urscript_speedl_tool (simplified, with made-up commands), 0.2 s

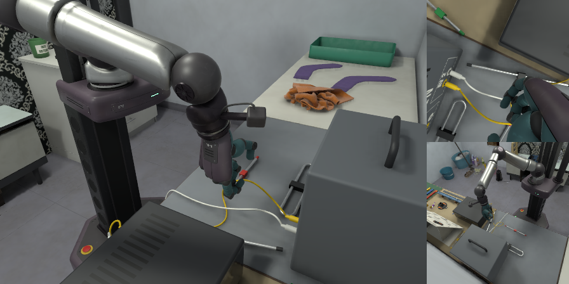R 64 363 490, 59 59 56, -35 81 -48, 25, tips 16 19 106, 16 74 108, 7 44 74, -10 41 66, -22 39 60. Base. Camera 522, -1 52 86, 100 2 0

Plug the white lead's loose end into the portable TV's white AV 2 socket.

speedl(in_tool([-0.008, -0.012, -0.006, 0.00, 0.00, 0.00]), a=5)
rq_move(189)
set_thumb([0.000, 0.000, 0.000])
set_index([0.000, 0.000, 0.000])
set_middle([0.000, 0.000, 0.000])
set_ring([0.000, 0.000, 0.000])
set_little([0.000, 0.000, 0.000])
set_base([0.000, 0.000, 0.00])
